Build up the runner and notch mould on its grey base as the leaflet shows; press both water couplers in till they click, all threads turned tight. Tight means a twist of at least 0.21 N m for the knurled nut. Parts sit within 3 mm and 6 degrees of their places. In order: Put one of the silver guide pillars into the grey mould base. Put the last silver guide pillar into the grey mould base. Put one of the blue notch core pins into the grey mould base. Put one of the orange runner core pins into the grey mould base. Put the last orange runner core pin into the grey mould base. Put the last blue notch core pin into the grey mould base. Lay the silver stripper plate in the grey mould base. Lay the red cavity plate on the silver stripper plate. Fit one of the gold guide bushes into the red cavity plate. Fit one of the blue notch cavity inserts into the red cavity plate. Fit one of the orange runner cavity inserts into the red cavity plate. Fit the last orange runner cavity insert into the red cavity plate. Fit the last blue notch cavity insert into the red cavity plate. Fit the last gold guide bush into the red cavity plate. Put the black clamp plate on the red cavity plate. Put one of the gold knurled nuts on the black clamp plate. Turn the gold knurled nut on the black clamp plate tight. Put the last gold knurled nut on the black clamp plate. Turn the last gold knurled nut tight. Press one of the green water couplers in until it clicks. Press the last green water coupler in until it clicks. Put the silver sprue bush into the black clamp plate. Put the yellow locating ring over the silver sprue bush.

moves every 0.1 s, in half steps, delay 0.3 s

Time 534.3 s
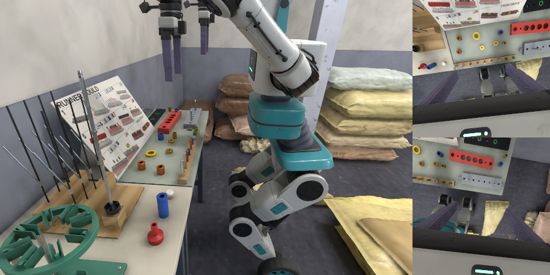C526 R495523535500600500508500600128e550479581 L471534438500600500508500600128e507480373

hold
L502504494
L505510484500496500500
L510522467500492500500
L515534447500490500500
L520544431500488500500
L525548422500484500500e537530426
L529550416500482498500e543534425
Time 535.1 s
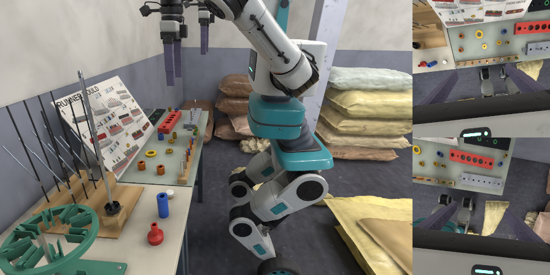C526 R495523535500600500507500600128e550479581 L472538432500600500504500600128e508481369

L531550416500482498500e548542427
L533550416500484500500
L533548416498484500500
L535546416498482498500
L537546416498482498500
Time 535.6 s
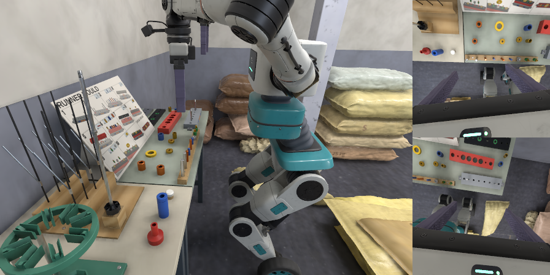C526 R495523535500600500508500600128e550479581 L480552410500600501488499599128e519491349

L541544415498482500500
L543542415498482500500
L543542417500480498500
L545540417500480498500
L547538415498482498500
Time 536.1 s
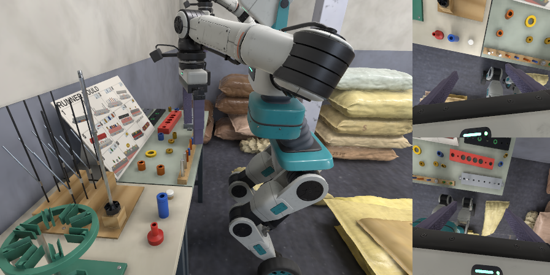C526 R495523535500600500507500600128e550479581 L490565387499600501471499596128e536510332

L549536417498482500500
L551534419498482500500
L553534417498480498500e589552515
L555532416498480498500e595524518
L559528418498480498500e598506522
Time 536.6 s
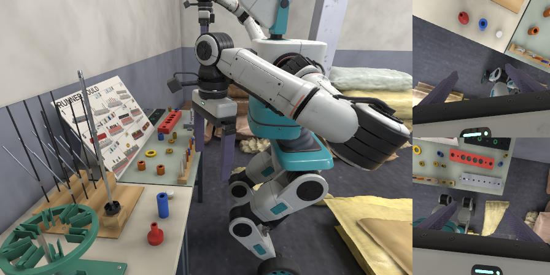C526 R495523535500600500507500600128e550479581 L503575364499600502454498589128e560535326

L555524424498482498500e590494525
L548520433498484500500e574478524
L537514450496488500500e555478519
L524508470498494500500e529484512
L511504483498496500500e516490507
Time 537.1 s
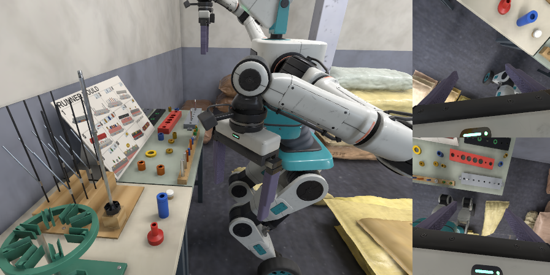C526 R495523535500600500507500600128e550478581 L519584342500600501439499579128e587543332

hold
hold
hold
hold
hold
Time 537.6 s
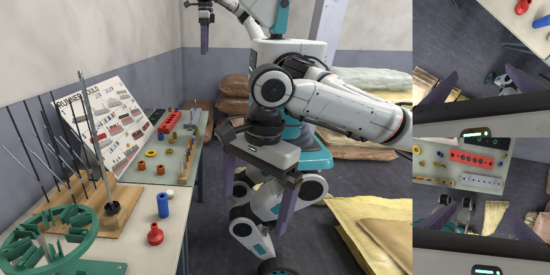C526 R495523535500600500507500600128e550478581 L523585336499600500435500576128e596539335

R498500498500502500500
R492502496502506500500
R486504493504512502500
R477504487506520502500e477494483
R471506482506526502500e467494478
R464510476508530504500e462490474
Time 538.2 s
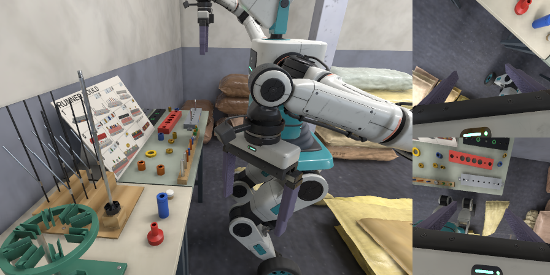C526 R494523535500600501511499599128e550478581 L523585336500600500435500576128e595539335

R460514470508534505500e456488469
R456518463508538505500e450492461
R449524455508540507500e443496455
R447530445509542509500e439500450
R448536435507546512500e437504446
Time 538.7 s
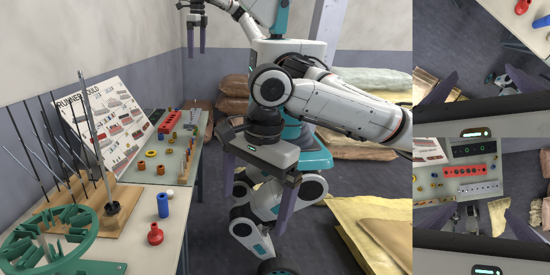C526 R485526528498600509539493592128e541475574 L523585336500600500435500576128e595539335

R449544427505548512500e434512442
R453550419503546512500e434520438
R458556410501546514500e434526434
R466562402497546514500e436534432
R474566395495546512500e442540431
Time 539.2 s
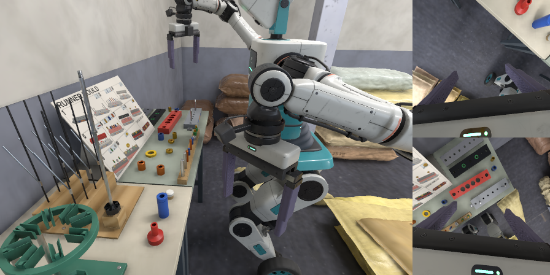C526 R471536511496598517574491566128e523476559 L523585336500600500435500576128e595539335

R483570391493546510500e446546429
R493570386489544509500e452550431
R503568388488542507500e460552432
R513566391488542505500e466556434
R522562394486540505500e474552441
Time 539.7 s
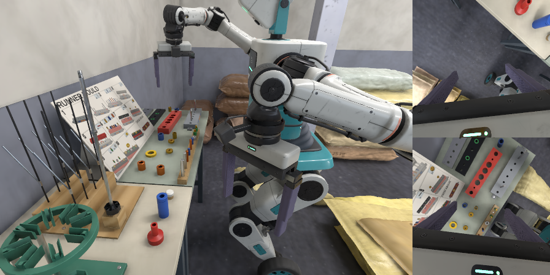C526 R463554482494598517596502527128e506486539 L523585336500600500435500576128e595539335

R526556402486536503500e481550445
R531550410488534499500e487546451
R531544418488530499500e489544453
R530536428490526499500e494540462
R529528442490522497500e496530470
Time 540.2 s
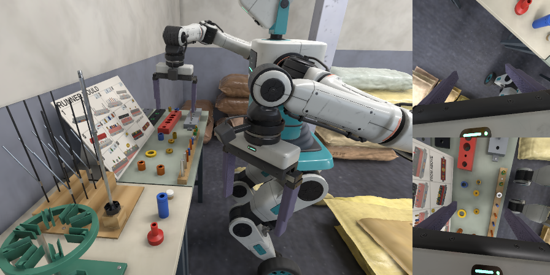C526 R469571453496600508599505489128e497500520 L523585336500600500435500576128e595539335

R523520454492518496500e499522478
R518514467494512498500e499516484
R511508481498506498500e501508490
R504504494e502502496
Re500502502
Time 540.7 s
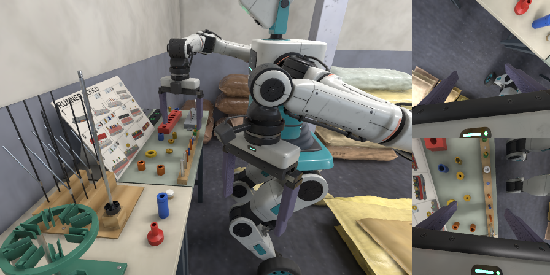C526 R476580436500600501594501467128e495510509 L523585336500600500435500576128e595539335

hold
hold
B501500503
B503500514
L500500500 B506500531
R502500498 L502500500 B509500547
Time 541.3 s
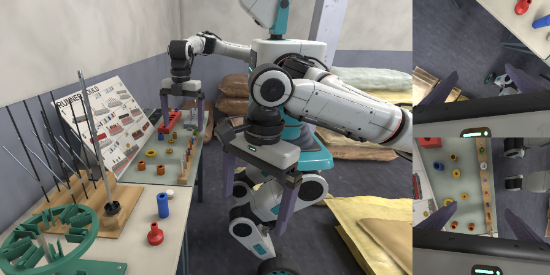C526 R477580435500600500594500466128e496511507 L523585336500600500435500576128e595540335

B511501557
R500500498 L502500498 B511501560
B510501556
B509500546
L500500502 B506500530
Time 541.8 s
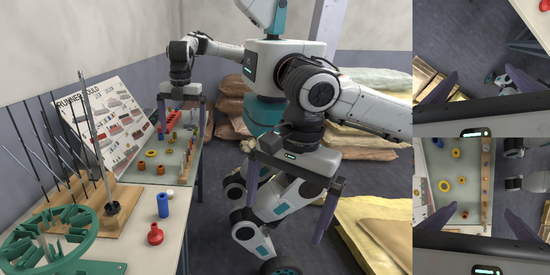C526 R478580419500600500598500481128e487511496 L540585329500600500424500565128e609540339

L498500502 B502500512
R500500502 L498500502
hold
hold
R500500500
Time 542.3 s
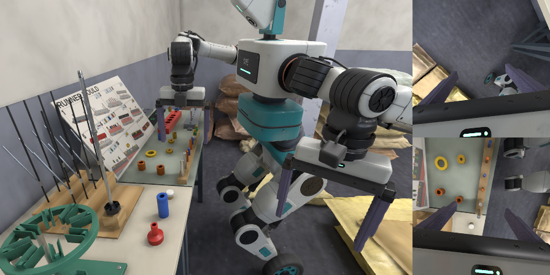C526 R481581407500600501600500493128e479511482 L553585326499600500416500555128e623540345

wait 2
R500498500498500500460
R500496500494500501460
R498500500489500502460
R498506500484500500460
R498514498477500501460
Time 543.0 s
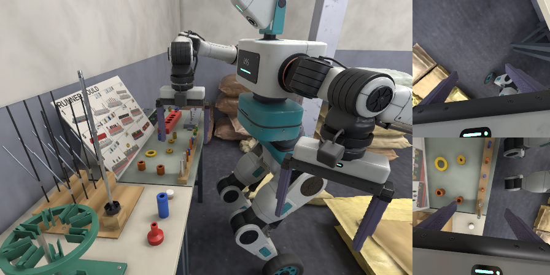C526 R481580408500600500600500493128e479511483 L552585326500600500416500555128e622539344

R499518496473500502460
R501516496477500501476
R501512496484500500500
R500512498492500500500
R500514500
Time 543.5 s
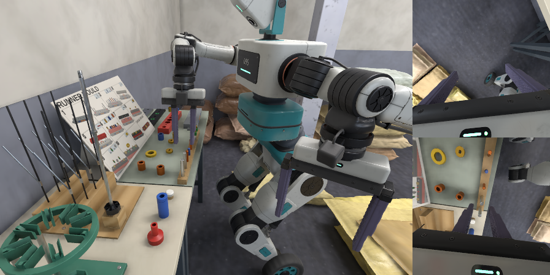C526 R481583407498598482600500493033e474513494 L552585326500600500416500555128e622539344

hold
R500502500500500500500
R500500500
hold
R500502500
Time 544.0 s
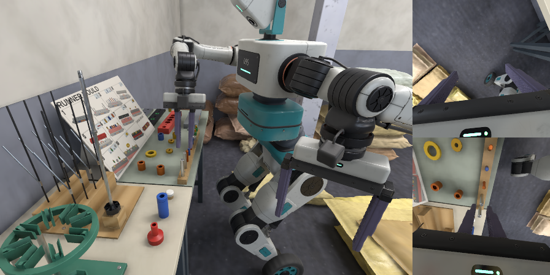C526 R481586407498597475600500493028e472516498 L552585326500600500416500555128e622539344

R499510496
R500522492
R499532494
R498534498
R500530500
R500520500
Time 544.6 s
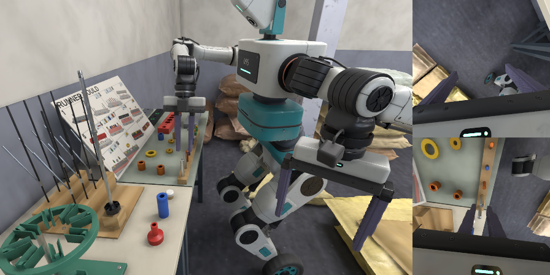C526 R481589406498597475600500493028e472517497 L552585326500600500416500555128e622539344

R500510500
hold
hold
hold
R500500500498502500472
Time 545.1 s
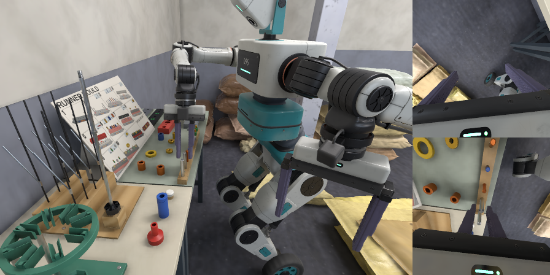C526 R481595406498597475600500493028e472521497 L552585326500600500416500555128e622539344

hold
R500500500500500500500
hold
hold
hold
hold
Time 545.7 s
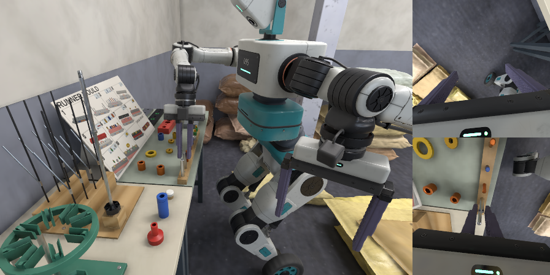C526 R481595406498597474600500492011e471521497 L552585326500600500416500555128e622539344

hold
R500488500
R500472500
R500448502
R501428504
R501412515
R500406527
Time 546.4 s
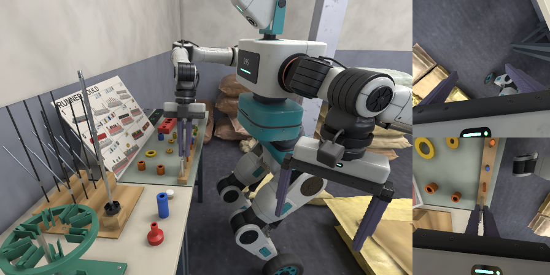C526 R480592406498597474600500492011e472519497 L552585326500600500416500555128e622539344

R500410545
R502422564
R502444584
R501464597
R500480602
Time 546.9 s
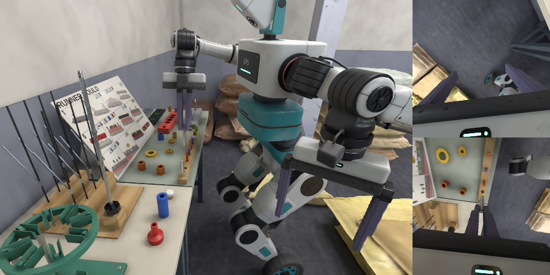C526 R481569412498596474600500492011e472508504 L552585326500600500416500555128e622539344

R501490607
R503494607e516502604
R503498607
R501498607
R501498609
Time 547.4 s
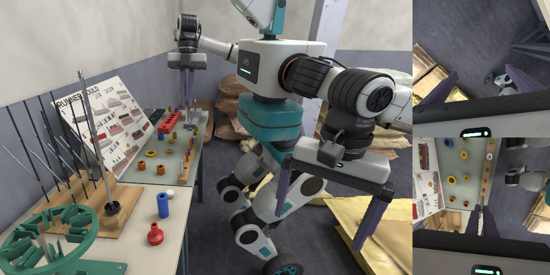C526 R481559438498596473600500492011e472505530 L552585326500600500416500555128e622539344

R503500609
R503500607
R501500607
R501500607e575524588
R501502607e582524582
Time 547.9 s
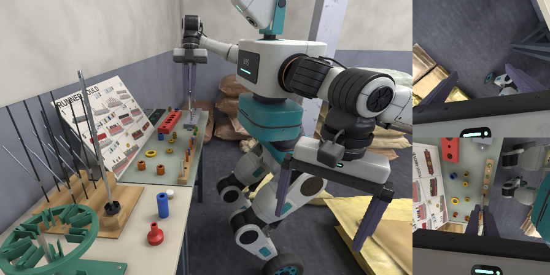C526 R481558468498596473600500492011e482509559 L552585326500600500416500555128e622540344

R503502607
R503502609
R501502609
R501502607
R501504607
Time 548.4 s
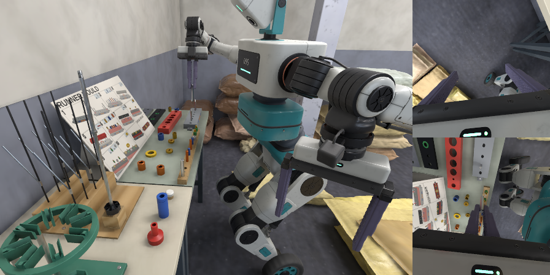C526 R482558497498596473600500492011e504517583 L552585326500600500416500555128e622539344

R501504609
R501506609
R501512607e572522510
R501520607e567524504
R500536600e559520501
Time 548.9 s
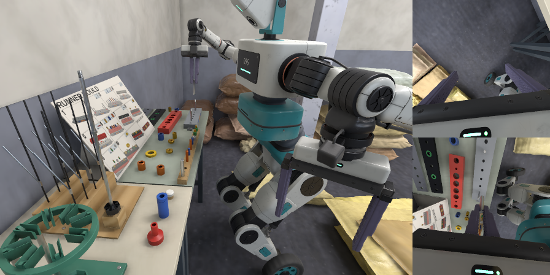C526 R482558527498596473600500492011e530525595 L552585326500600500416500555128e622539344

R501554588
R499576569
R499590549
R500588529
R501576515
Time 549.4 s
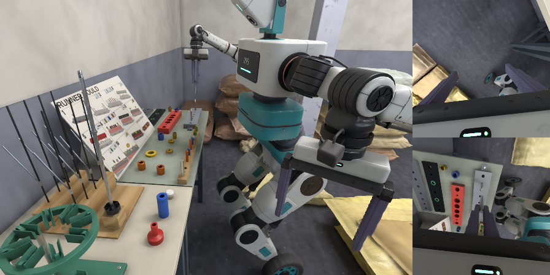C526 R483566554498596473600500492011e549531596 L552585326500600500416500555128e622539344

R501554506e511504498
R500534502e504506499
R500516500
hold
hold
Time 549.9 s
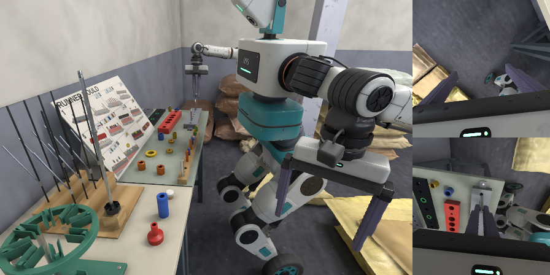C526 R483587561498597474600500492011e557531595 L552585326500600500416500555128e622539344

hold
R498500502
hold
R498500502
R498502500
R500510500
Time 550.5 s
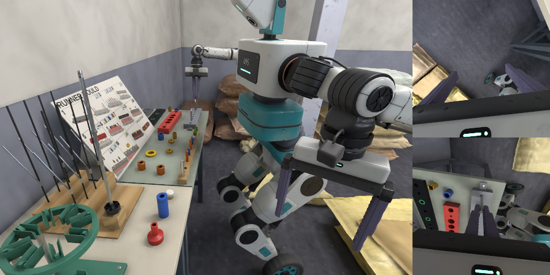C526 R482589562498597474600500492011e557532595 L552585326500600500416500555128e622539344

R500516500
R500510500
hold
hold
R500508500
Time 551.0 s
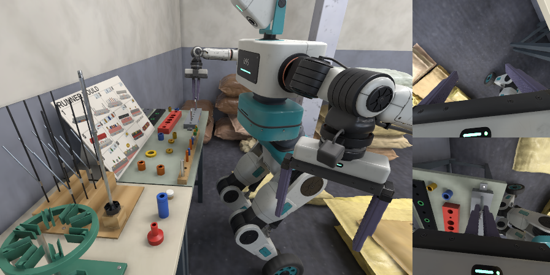C526 R482591561498597474600500492011e557531595 L552585326500600500416500555128e622539344

R500516500
R500518500
R500512500
R500506500
hold
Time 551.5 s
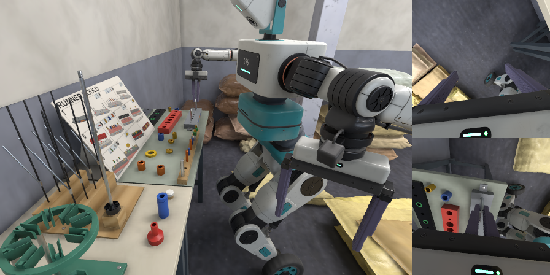C526 R482594561498597474600500492011e557531595 L552585326500600500416500555128e622539344

hold
R500502500498500500513
hold
hold
hold
hold
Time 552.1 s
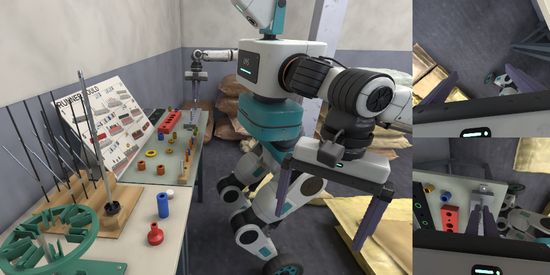C526 R482595562498596474600500492011e557531595 L552585326500600500416500555128e622539344

hold
hold
hold
R500488500500500500504
R500472500
R500456498
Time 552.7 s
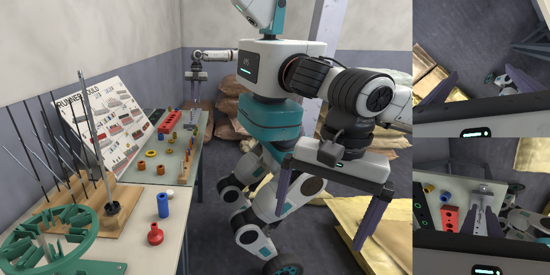C526 R482595561498596473600500492024e557531595 L552585326500600500416500555128e622539344

R500446492e492508500
R500446471
R499452449
R499464422
R497474403
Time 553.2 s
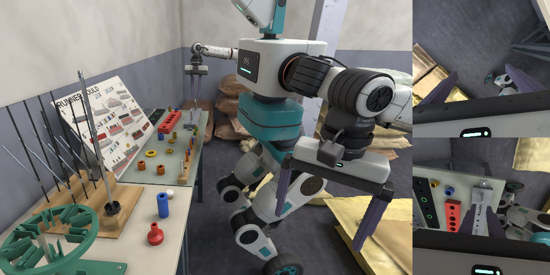C526 R482584560498596473600500492028e556532595 L552585326500600500416500555128e622539344

R498484395
R499490393e429490499
R499492391
R497494391
R497494393
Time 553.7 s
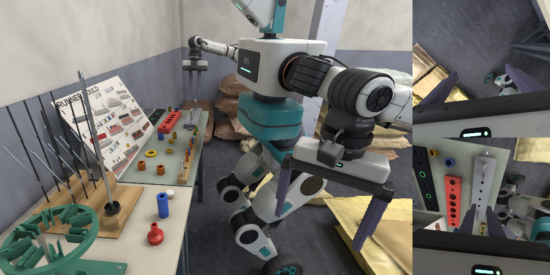C526 R482577536498597474600500492028e544529596 L552585326500600500416500555128e622539344

R499496393
R497496393e393474454
R497496393e394470442
R497498393500500502500
R497498393
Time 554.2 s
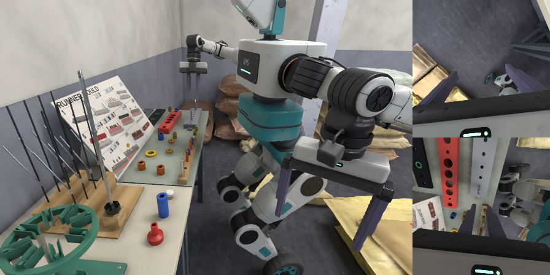C526 R482575506498597474600499492028e518524591 L552585326500600500416500555128e622540344

R495496390
R495498390
R497500393
R497500393e441480397
R495500390e451480397
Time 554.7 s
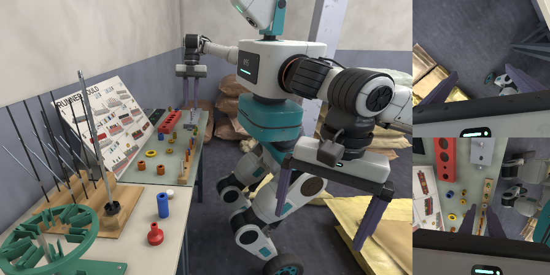C526 R481575476498597475600500492028e489517570 L552585326500600500416500555128e622540344

R495500390e461484397
R495500392
R493500392
R495502392
R495502392
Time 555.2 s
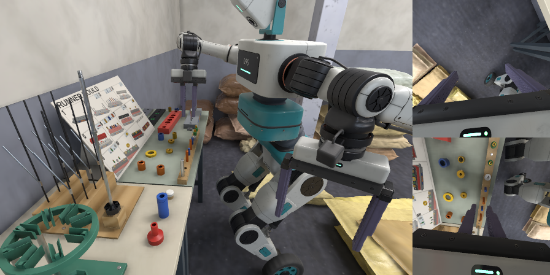C526 R481575446498597475600500492028e473512541 L552585326500600500416500555128e622540344

R493504392
R493508392
R495514394
R493522402
R492532423
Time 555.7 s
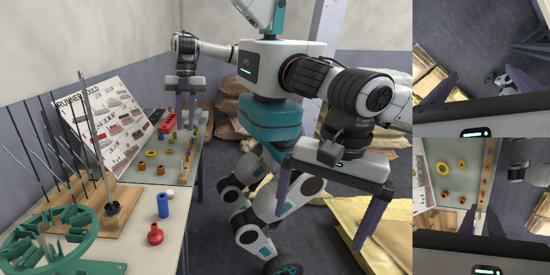C526 R481575416499597475600499492028e470511510 L552585326500600500416500555128e622539344

R493538447
R494536472498500502500
R494528490
R496516499
hold
